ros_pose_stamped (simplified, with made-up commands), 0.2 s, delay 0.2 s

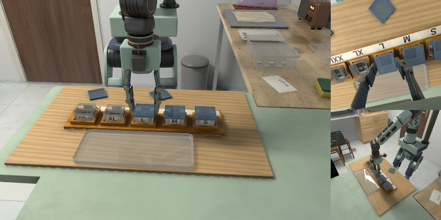R 533 59 77, 0 0 -100, 7 100 0, 58. Base. Camera 1174 122 492, -83 0 -56, 0 100 0
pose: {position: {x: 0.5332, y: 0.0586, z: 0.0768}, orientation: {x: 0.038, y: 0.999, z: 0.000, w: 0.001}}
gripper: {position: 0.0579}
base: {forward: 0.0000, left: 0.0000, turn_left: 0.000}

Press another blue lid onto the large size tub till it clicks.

pose: {position: {x: 0.5332, y: 0.0585, z: 0.0691}, orientation: {x: 0.038, y: 0.999, z: 0.000, w: 0.002}}
gripper: {position: 0.0471}
base: {forward: -0.0002, left: -0.0002, turn_left: 0.000}
